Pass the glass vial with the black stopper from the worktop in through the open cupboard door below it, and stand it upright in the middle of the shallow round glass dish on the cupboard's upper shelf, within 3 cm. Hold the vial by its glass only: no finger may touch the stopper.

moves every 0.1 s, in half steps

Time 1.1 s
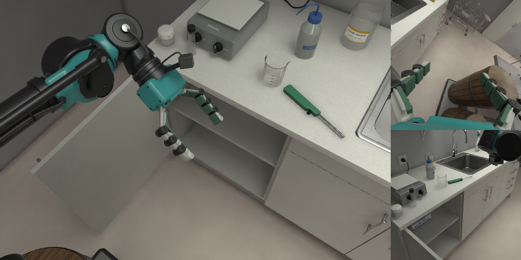C557 R496636337562557446453471417116

R500498498500500500460
R497500508502496500460
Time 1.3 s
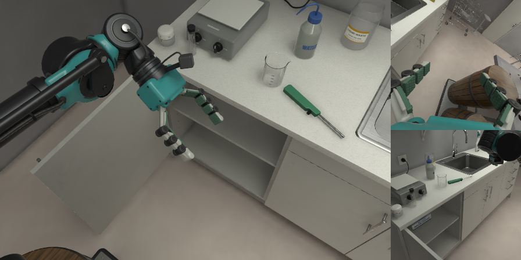C557 R496637337562557446454471416116

R494506524502488500460
R488512545504478498500
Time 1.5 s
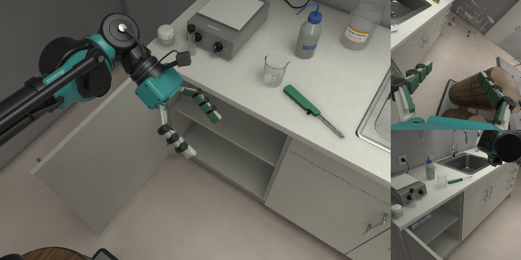C557 R496638341565557450458471414104

R484518565506470499461
R483522575508466499500
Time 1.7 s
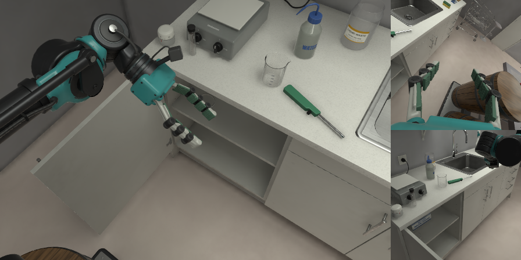C557 R494640349571558459469474409076

R483524579508464501500
R483524581508462501500
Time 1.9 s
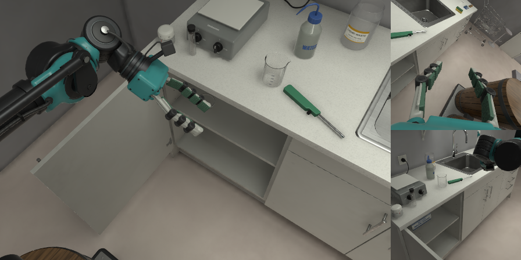C557 R492643358575559470481476405070

R480524583508462501500
R478524582508464503500
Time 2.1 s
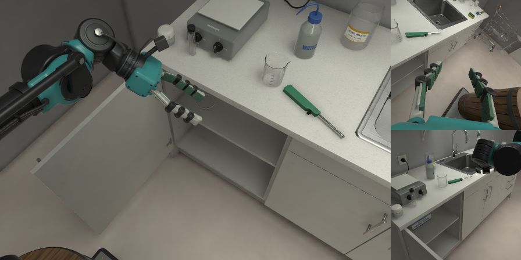C557 R490646367579559482494478403070

R478524584508464503500
R480526587508464503500
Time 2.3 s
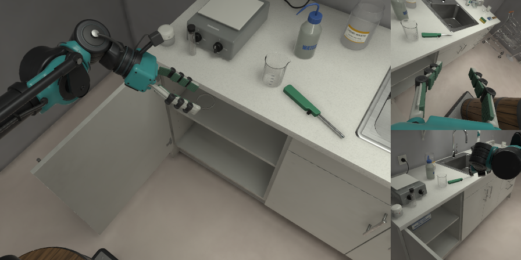C557 R488649377580560494507481402070

R478526588508462503500
R476528590508462505500
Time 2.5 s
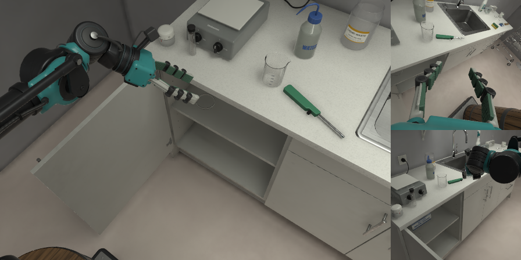C557 R486652386579561506521483404070

R475528594508462505500
R475528596508464505500
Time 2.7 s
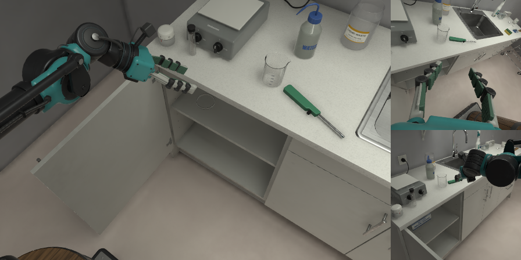C557 R483655397576562518534485407070

R475528596508464505500
R475528598508464505500
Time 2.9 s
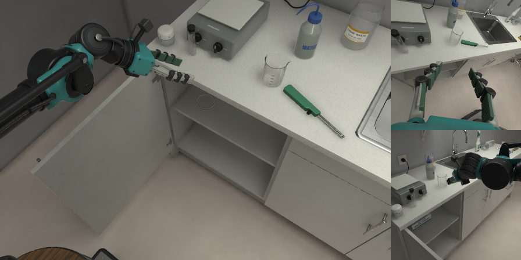C557 R480659408573562529546488412070

R473530598508464505500
R475530600507464507500
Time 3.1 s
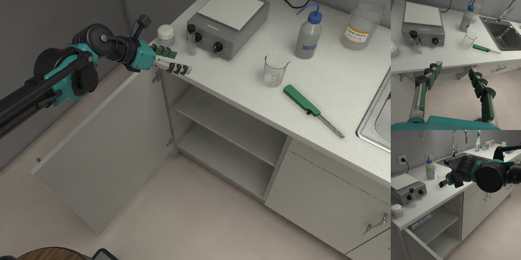C557 R477662419567563539557491418070

R477532598505466507500
R479534598505468507500
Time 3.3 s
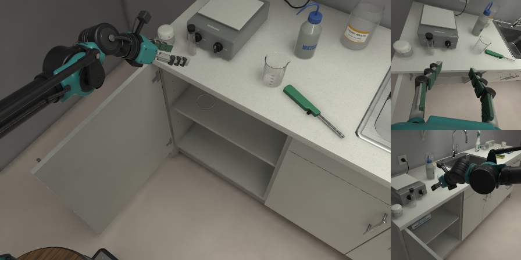C557 R475666430560564548566493425070

R481536599505470507500
R489538597505472507500
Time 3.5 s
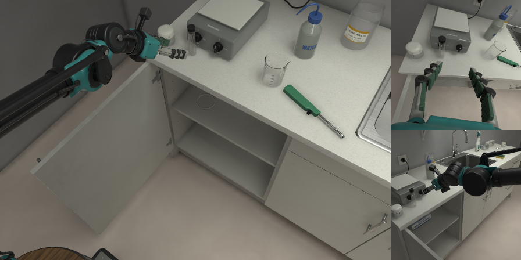C557 R473671440554564555574496433070

R495542594503476506500
R503538579504482504500
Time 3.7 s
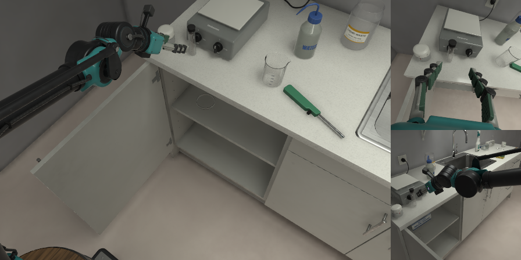C557 R473675451548564560579498439070

R509532557504490504500
R511520531
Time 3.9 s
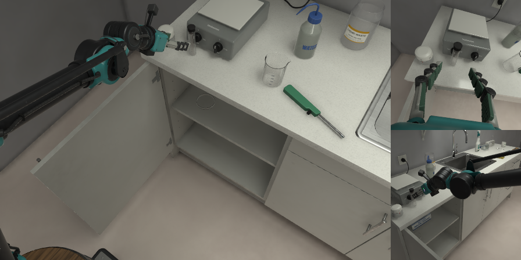C557 R474679456546564562581500441070

hold
R500498500
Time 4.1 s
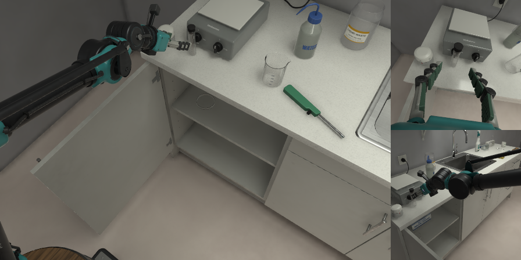C557 R475679457545564562581500441070

hold
hold
hold
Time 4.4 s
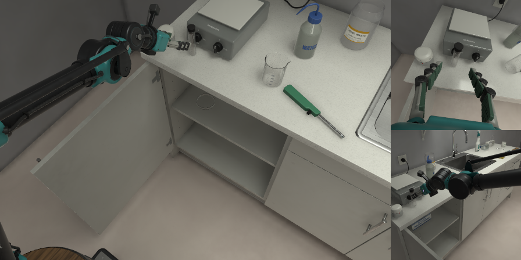C557 R474679457545564562581500441070

R500496496
R501494494
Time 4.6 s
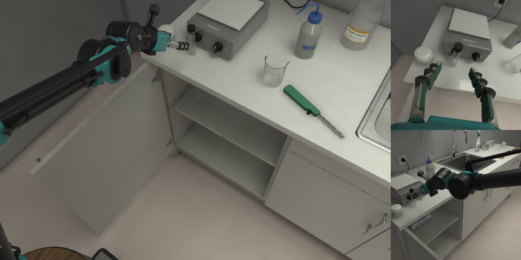C557 R475679457545564562581500441070

hold
R500494498
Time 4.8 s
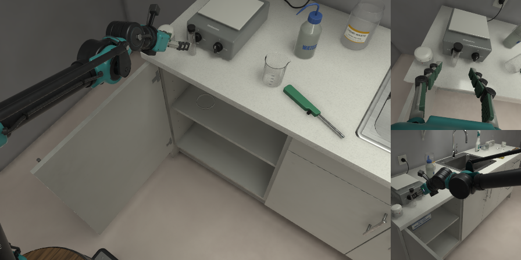C557 R475679456545564562581500441070

hold
hold
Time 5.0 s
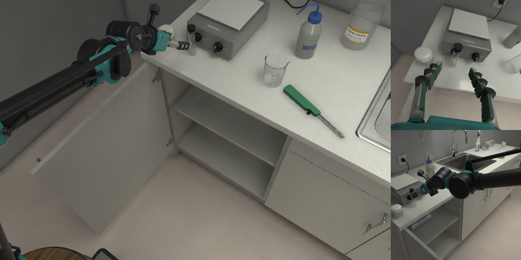C557 R475679457545564562581500441070

R513510515502500498500
R525526536504498496500
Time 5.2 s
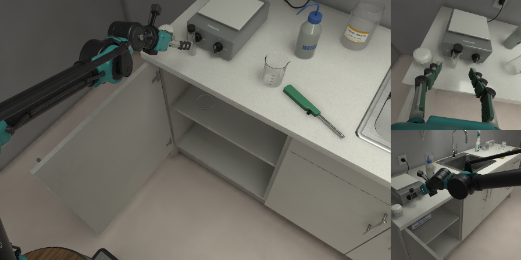C557 R477681459546563563581500441070

R534540549
R537544552504500498500
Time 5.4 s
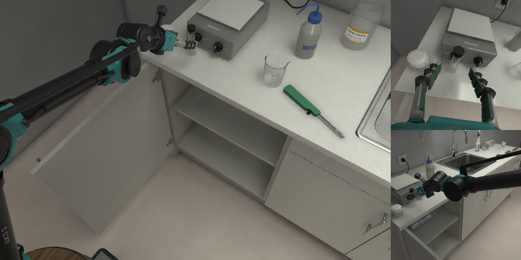C557 R480686465546562564581500442070

R532538543
R523528530500500500471
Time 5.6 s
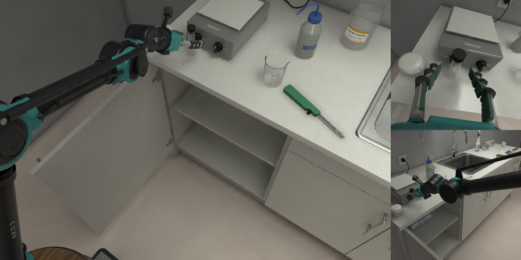C557 R484690470546562564581500441070

R514518519
R511512513
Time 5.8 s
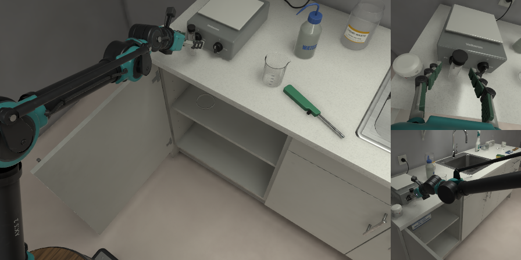C557 R485692472546562564581500442070

R505504507
hold
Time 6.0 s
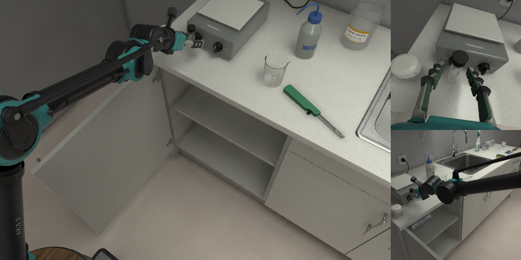C557 R486693472546562564581500442051

hold
R500496498500500500460
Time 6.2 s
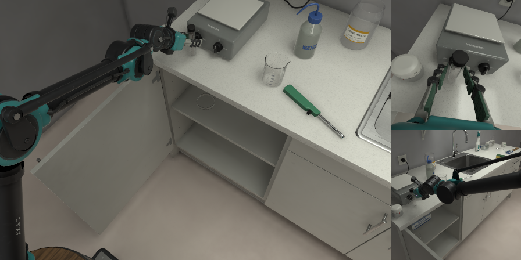C557 R486693472546562564581500442040

R500498498500500500460
hold
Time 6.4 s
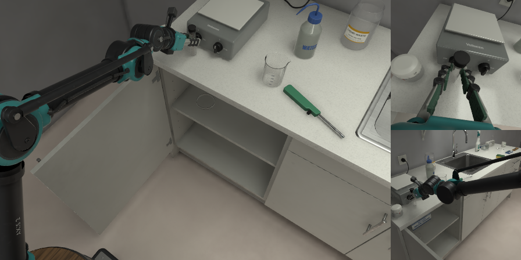C557 R486693472546562564581500442025

hold
hold
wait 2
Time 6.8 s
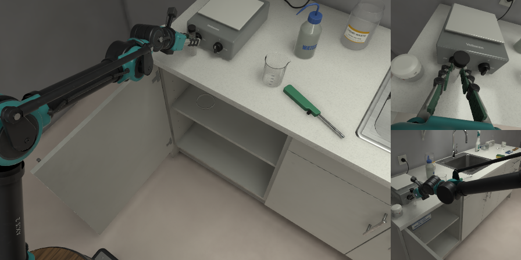C557 R486693472546562564581500442025

hold
R493482489
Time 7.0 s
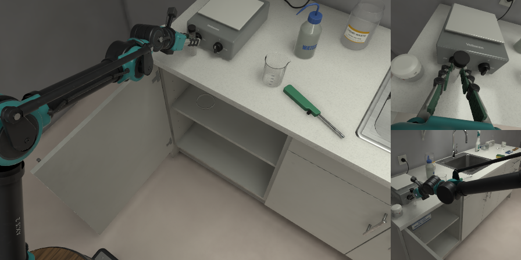C557 R486693472546562564581500442025

R486466477
R475454462
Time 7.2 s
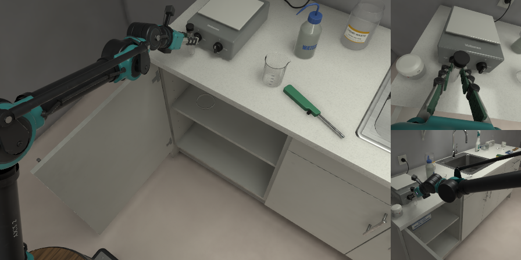C557 R484689469546562564581500441025

R467452449498498502500
R454462431496498504500
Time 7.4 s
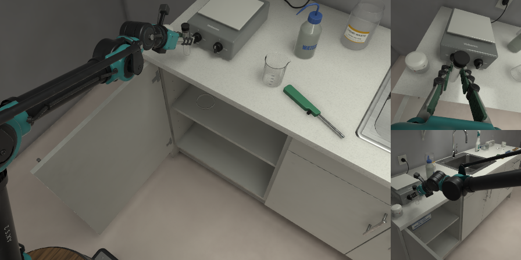C557 R480684463545563563582500442025

R445478419496498504500
R441506416496498504500
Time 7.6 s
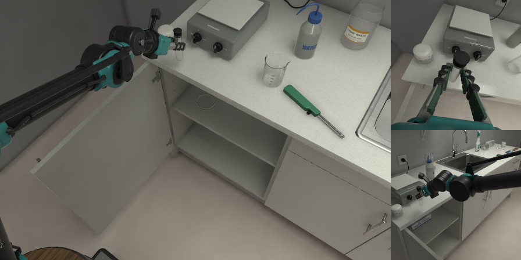C557 R473683454544564563582500443025

R445532421496498504500
R458562436496498502500
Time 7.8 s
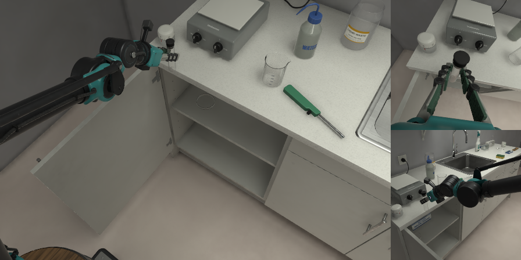C557 R468688446543565562582500443025

R470584453
R481598470498498502500
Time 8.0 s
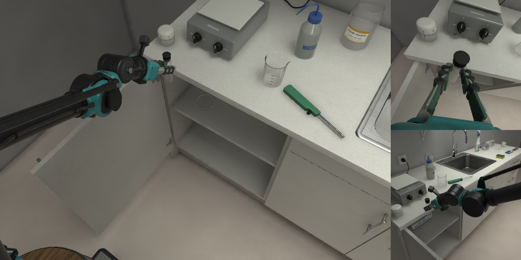C557 R465698442543566562583500444025

R488602481500498502500
R495602491500500500500
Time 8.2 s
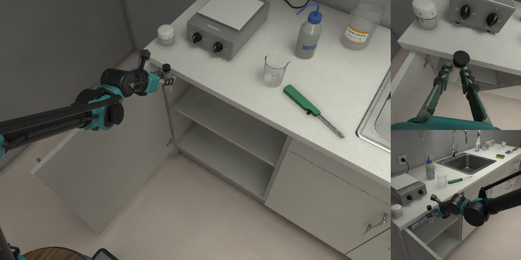C557 R464710441542565563583500444025

R500602498
R506604505500500500500
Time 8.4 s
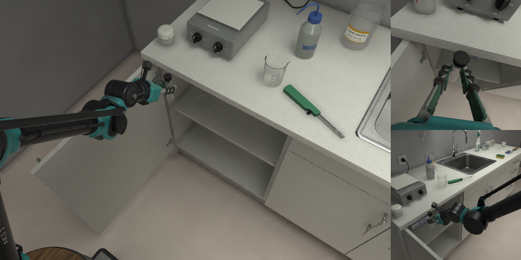C557 R464721441543565563583500444025

R509602511
R514600519500502500500
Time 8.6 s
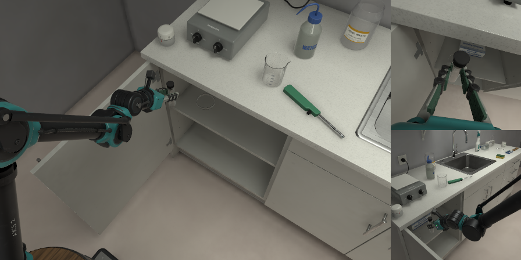C557 R465733443543564564583500444025

R518594526500502500500
R518574526
